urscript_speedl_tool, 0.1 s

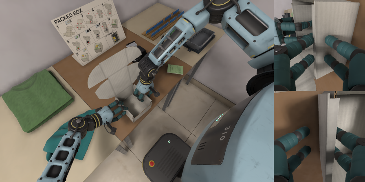R 21 609 326, -8 100 -6, -76 -10 -64, 29, tips 19 -22 131, 19 23 131, -19 23 131, -19 -23 131. L -85 570 235, 66 50 56, -38 87 -33, 16, tips 19 16 131, 19 -16 131, -19 -16 131, -19 16 131. Base. Camera 654, -2 86 51, 100 2 0

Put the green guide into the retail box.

speedl(in_tool([0.005, 0.017, -0.068, -0.42, 0.01, -0.02]), a=5) # right
rq_move(212) # right
set_thumb([0.000, 0.019, 0.000]) # right
set_index([0.000, 0.000, 0.000]) # right
set_middle([0.000, 0.000, 0.000]) # right
set_ring([0.000, 0.000, 0.000]) # right
speedl(in_tool([0.000, 0.000, 0.000, 0.00, 0.00, 0.00]), a=5) # left
rq_move(253) # left
set_thumb([0.000, 0.000, 0.000]) # left
set_index([0.000, 0.000, 0.000]) # left
set_middle([0.000, 0.000, 0.000]) # left
set_ring([0.000, 0.000, 0.000]) # left
set_base([0.000, 0.000, 0.00])
